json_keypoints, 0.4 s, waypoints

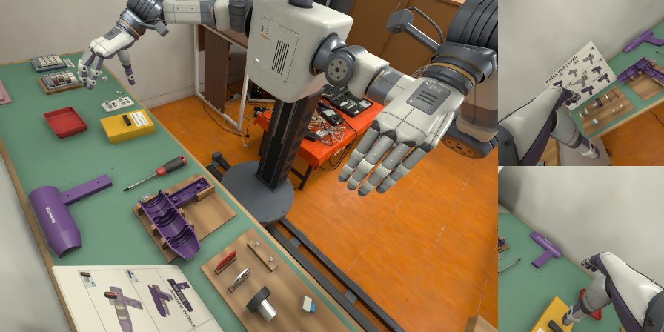R 582 -180 1017, 23 3 -97, 97 10 23, 96, tips 15 -12 123, 21 106 124, 4 106 125, -13 107 122, -28 104 102. L 415 457 1149, 0 0 -100, -100 0 0, 96, tips 15 12 123, 21 -106 124, 4 -106 125, -13 -107 122, -28 -104 102. Base. Camera 766 497 1399, -54 -42 -73, -72 68 14
{"right": {"points": [554.7, -183.8, 1133.3, 526.4, -185.7, 1003.0, 638.6, -173.8, 1030.2], "thumb": [15.0, -12.1, 123.0], "index": [21.1, 105.7, 124.2], "middle": [3.9, 106.4, 125.3], "ring": [-12.5, 106.7, 121.6], "little": [-28.2, 104.4, 102.2]}, "left": {"points": [415.3, 457.0, 1268.5, 357.3, 457.0, 1148.5, 473.3, 456.9, 1148.5], "thumb": [15.0, 12.0, 123.1], "index": [21.1, -105.6, 124.2], "middle": [4.0, -106.2, 125.3], "ring": [-12.6, -106.9, 121.5], "little": [-28.2, -104.4, 102.2]}, "base": [0.0, 0.0, 0.000]}

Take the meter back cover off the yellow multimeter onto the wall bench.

{"right": {"points": [546.5, -213.8, 1100.8, 492.2, -208.0, 979.2, 607.5, -220.8, 982.4], "thumb": [14.9, -12.0, 123.1], "index": [21.1, 105.6, 124.3], "middle": [3.9, 106.3, 125.3], "ring": [-12.6, 106.7, 121.6], "little": [-28.2, 104.3, 102.2]}, "left": {"points": [415.4, 457.1, 1268.4, 357.3, 457.1, 1148.5, 473.3, 457.1, 1148.4]}, "base": [0.0, 0.2, 0.000]}
